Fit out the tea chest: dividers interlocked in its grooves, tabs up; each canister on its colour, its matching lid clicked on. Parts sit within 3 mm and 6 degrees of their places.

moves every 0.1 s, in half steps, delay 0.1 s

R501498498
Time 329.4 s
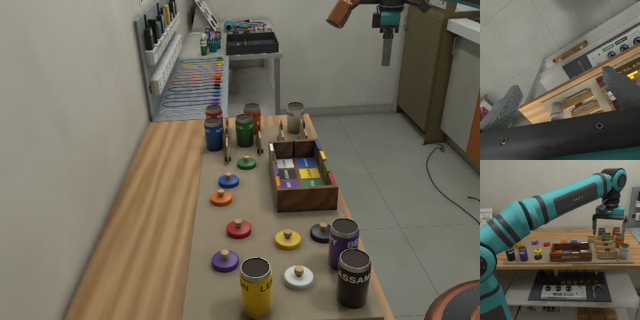C528 R598585544500600500471500404110

E496509
E486533
E472565
E458599
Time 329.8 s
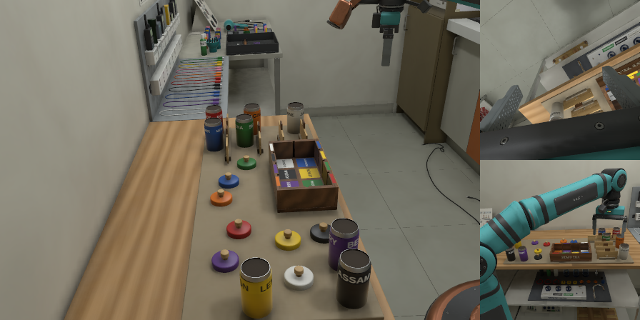C528 R598585544500600500471500404110

E447624
E441636
E442634
E450618
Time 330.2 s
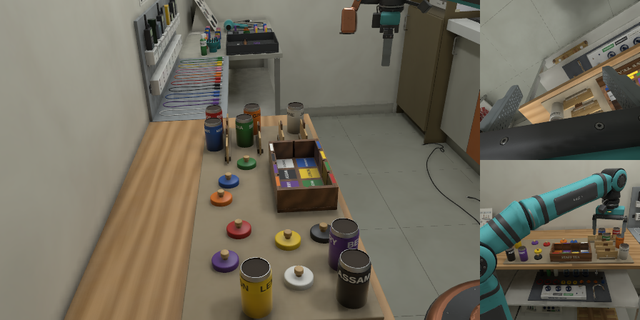C528 R598585544500600500471500404110

E462588
E478552
hold
hold
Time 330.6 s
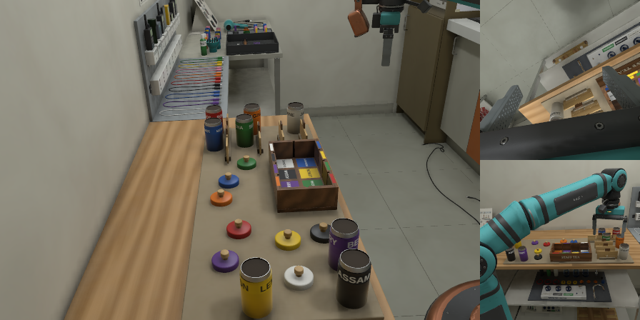C528 R598585544500600500471500404110

hold
hold
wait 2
R480496502500506500500
R454496508500512500460
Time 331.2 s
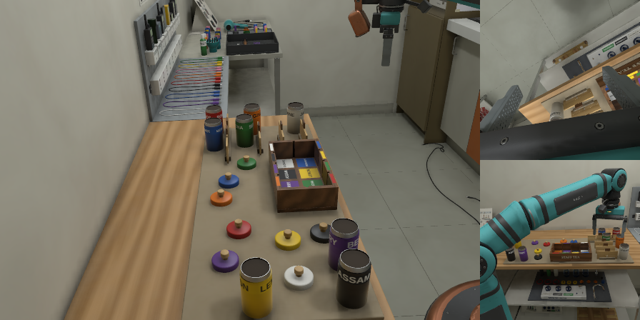C528 R598585544500600500471500404110

R417496516500522500460
R389498522500532500460
R371498526500538500460
R362498528501540502464
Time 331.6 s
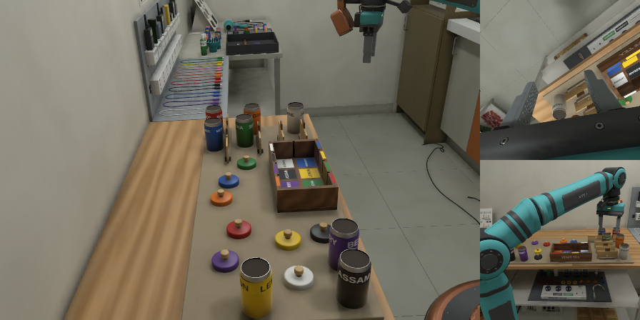C528 R584585547501600500458500409053

R359500527501540502500
R360500525501540502500
R360504527500540500500
R359508527500540500500
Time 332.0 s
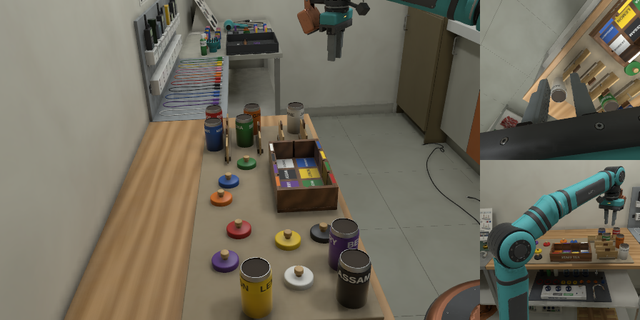C528 R561585552500600500439500421028

R358512526500540500500
R360514526501540501500
R362518526500540503500
R362522527500540503500
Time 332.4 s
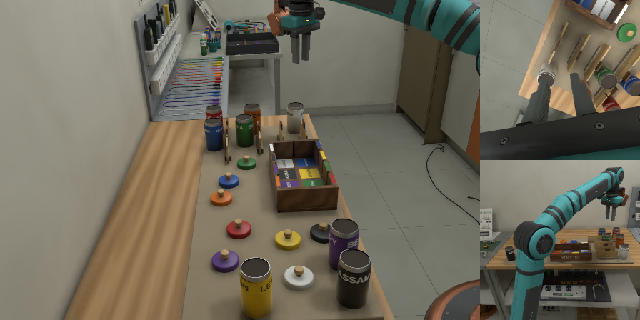C528 R538587557501600500422501437028

R362530526499540502500
R364536527500542500500
R366546526500540500500
R371554524500540500500
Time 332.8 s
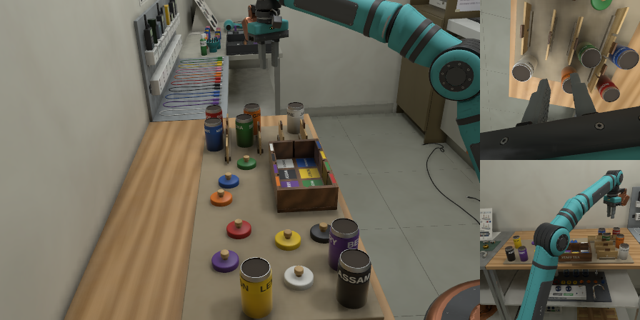C528 R515593562500600500410500457028

R378568523500540500500
R385580521502540501500
R400594519501540503500
R416606516500540502500
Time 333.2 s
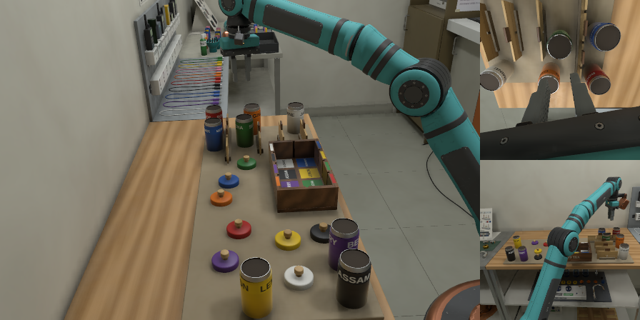C528 R492606567500600500402500482028

R439608509500532502500
R459602507500522500500
R480580502
R492558500
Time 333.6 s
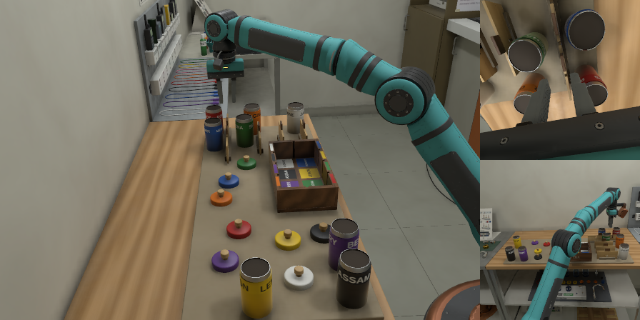C528 R484624568500600500400500496028

R498532498
hold
hold
hold
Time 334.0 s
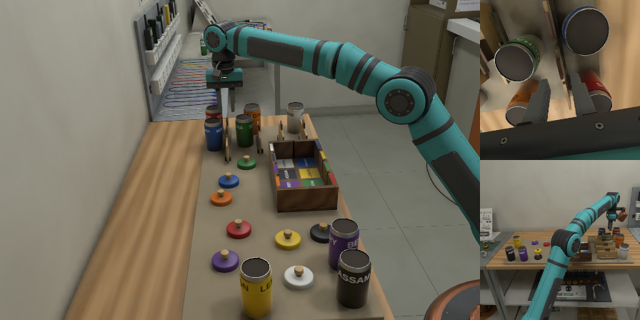C528 R483628568500600500400500497028

hold
hold
hold
hold
R502494496
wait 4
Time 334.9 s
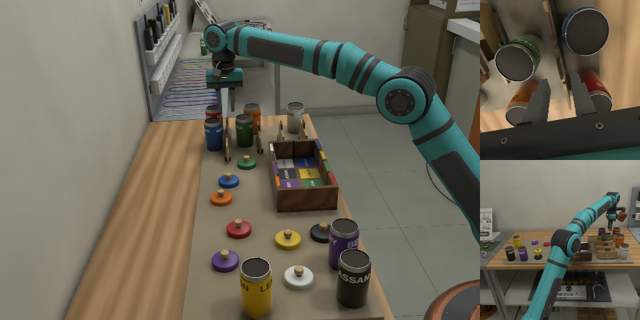C528 R484628568500600500400500497028

R502512498500502500500
R502530500
R502550500
R502558500
R500552498
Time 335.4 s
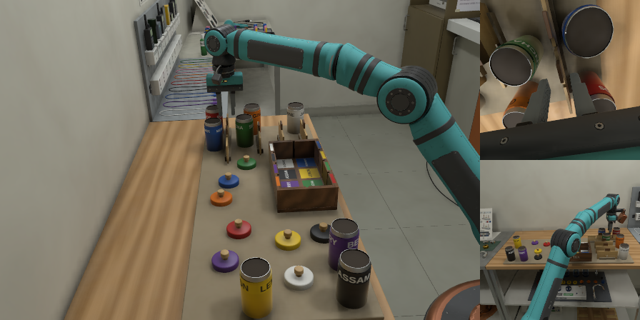C528 R484633569500600500400500498028

R502538498
R502520498
hold
hold
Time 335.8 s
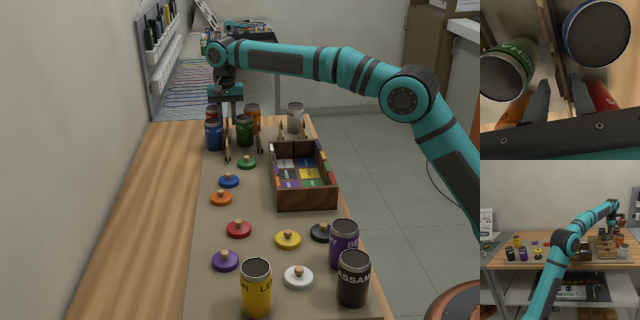C528 R484640569500600500400500498028

R500498498500500500472
hold
hold
hold
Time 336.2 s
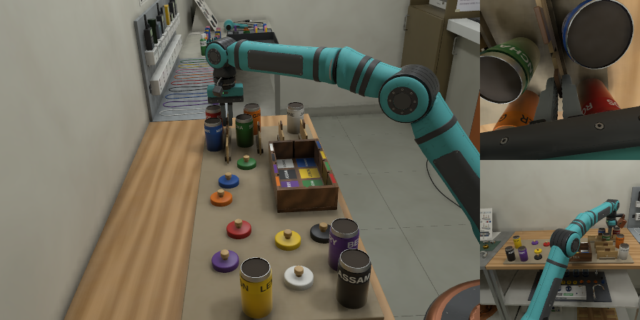C528 R483640569500600500400500498005

hold
hold
R502476496
R502450496
R502412496
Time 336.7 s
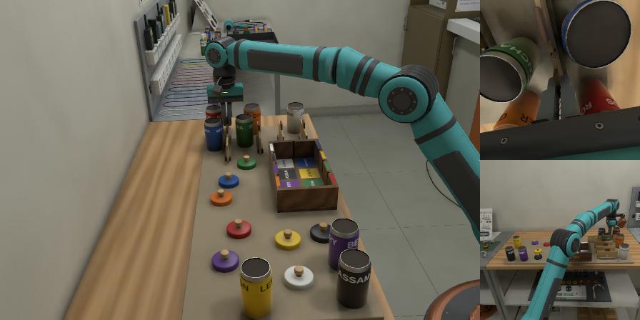C528 R483637569500600500400500498004

R504384496
R512370486
R525372471
R545398443
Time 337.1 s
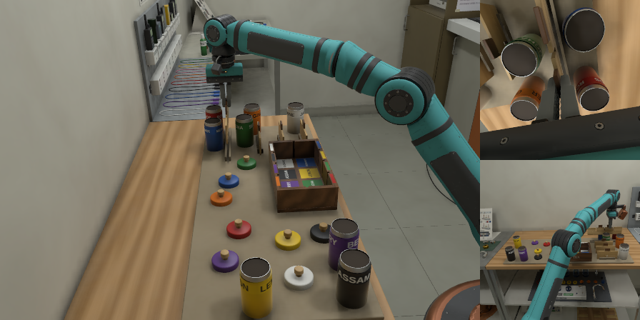C528 R485618567500600500400500498005

R566426417
R580456398
R588476390
R588490386
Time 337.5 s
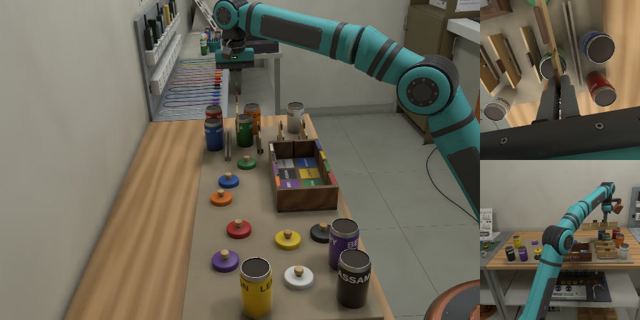C528 R496609553500600500400500498005

R590496386
R590498386
R590498386
R592498386
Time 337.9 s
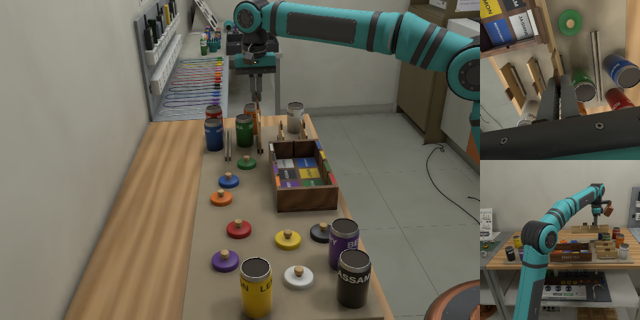C528 R509609537500600500400500498005

R592502388
R590510388
R588522392
R576536406
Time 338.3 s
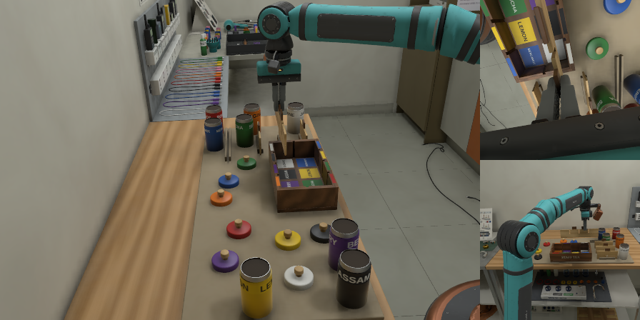C528 R525611516500600500400500498005

R562548423
R539548451
R523540472
R510524488
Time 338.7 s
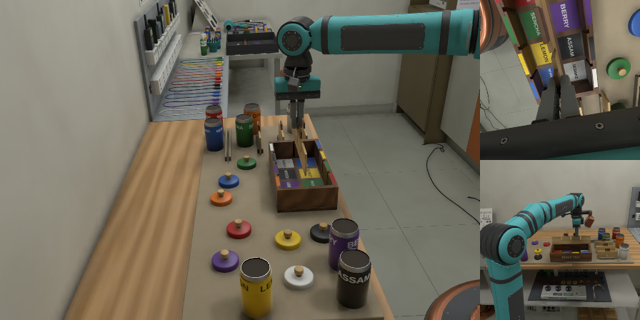C528 R533618507500600500400500498005

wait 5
R502498500
hold
hold
R502506500
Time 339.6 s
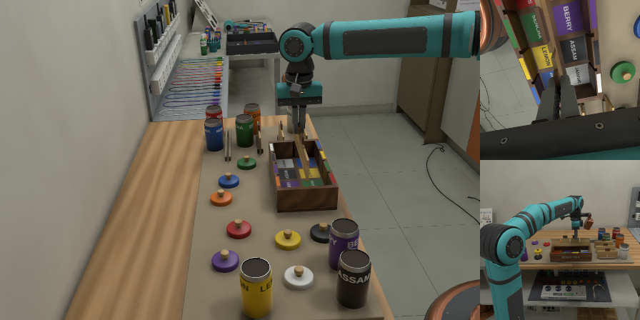C528 R533621506500600500400500498005

R502514502
R502520500
R502524500
R502534500
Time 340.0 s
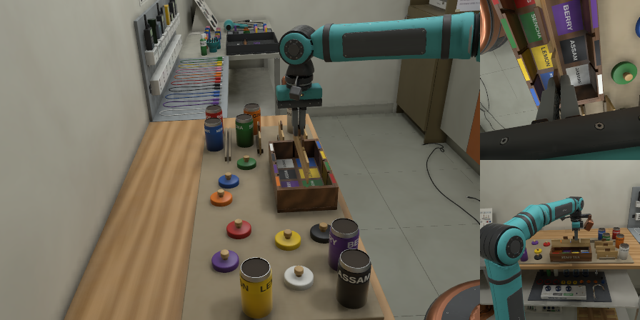C528 R534623506500600500400500498005

R502544502
R502554502
R502556500
R502550500
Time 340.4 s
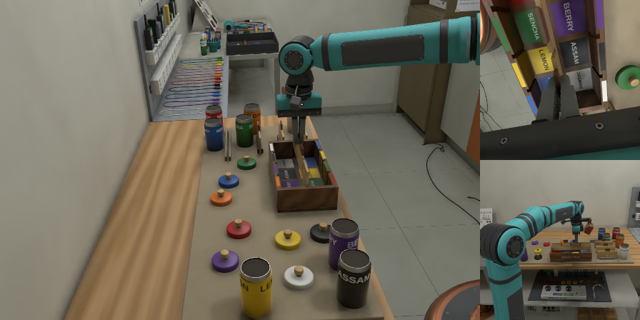C528 R533631506500600499400500498005

R502538500
R502524500
R502514500500500502519
hold
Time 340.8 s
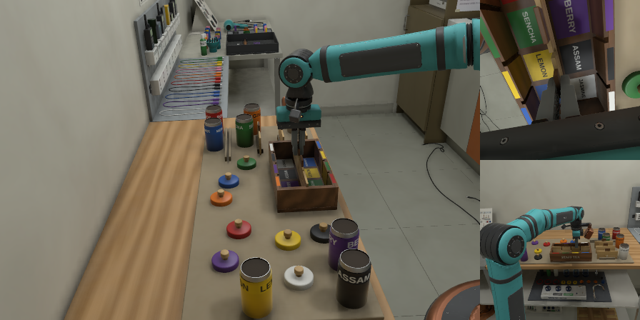C528 R533637506500600500400500498005

hold
hold
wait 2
R502476498
R500456506500500500505
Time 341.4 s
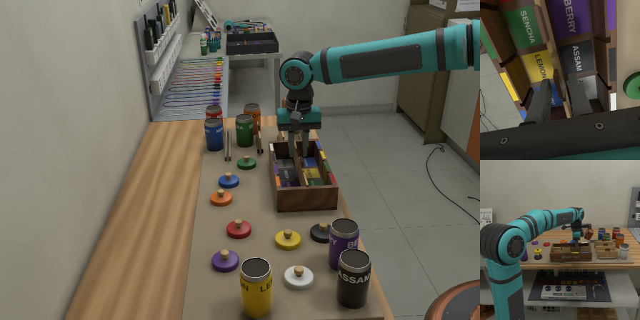C528 R533638507500600500400500498024

R495444538
R488448576
R484462610
R481476628
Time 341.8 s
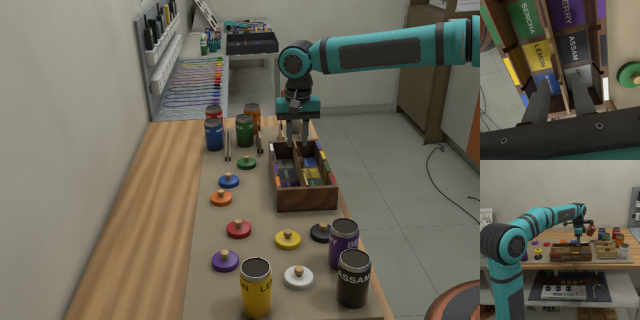C528 R533631512499600500400499498029

R481486636
R481492638502500500500
R483496628
R484498612
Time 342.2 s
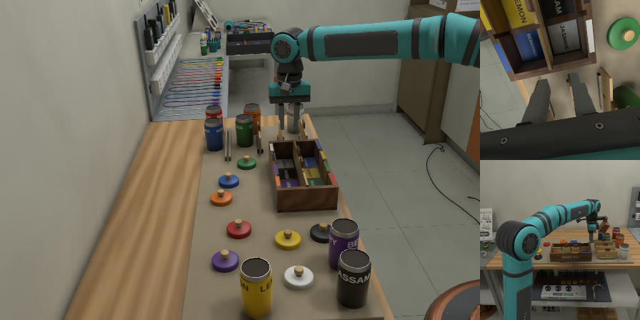C528 R529628533500600499400500498029

R488500584
R493500556
R497498530
hold
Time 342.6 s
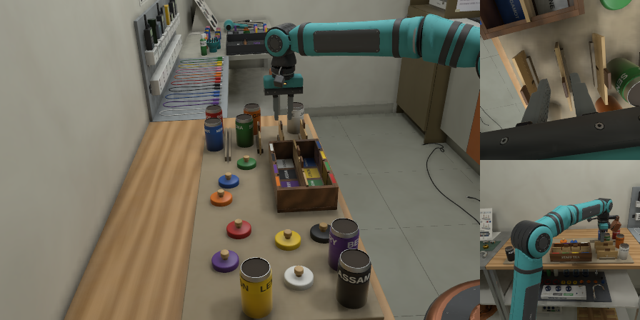C528 R527628550500600499400500498029

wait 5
R500498496
hold
hold
R500514496
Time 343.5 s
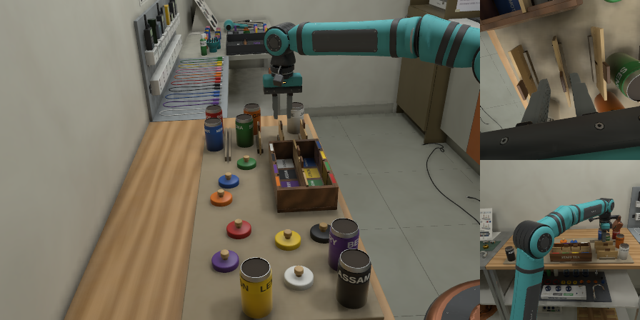C528 R526628551500600500400500498029

R500530496
R498550496
R500558496
R500554496
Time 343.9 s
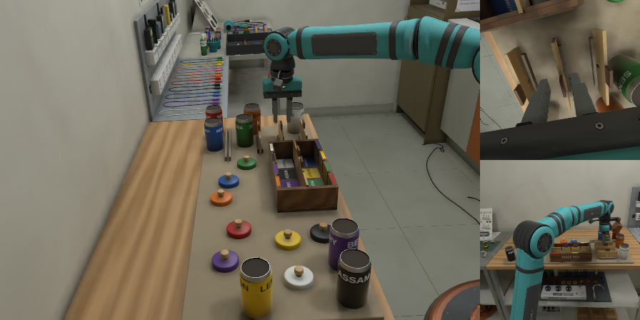C528 R526634551500600500400500498029

R502540498
R502522498
hold
hold
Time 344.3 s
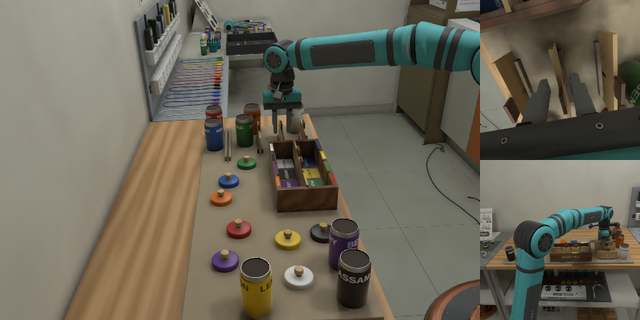C528 R526640550500600500400500498029

R500498496500500500471
hold
hold
hold
